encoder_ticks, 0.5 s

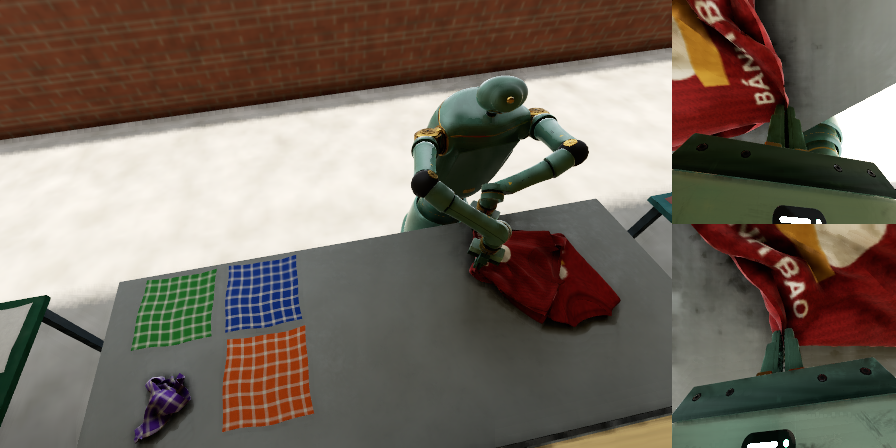R joints 120 31 -122 91 -98 81 -107, 561 -190 852, 0 -2 -100, 69 72 -2, 4. L joints 122 -11 -113 92 130 -75 64, 398 -110 855, 0 0 -100, -79 -61 0, 2. Torso joints 221. Base. Camera 1075 -831 1955, -61 12 -78, 24 97 -4
3418,2402,655,3080,933,2964,835,4,3432,1920,759,3092,3529,1193,2773,2,221,0,0,2048

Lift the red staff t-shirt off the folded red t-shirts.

3417,2401,655,3079,933,2964,834,6,3431,1920,759,3091,3529,1193,2773,0,221,-12,-105,2103
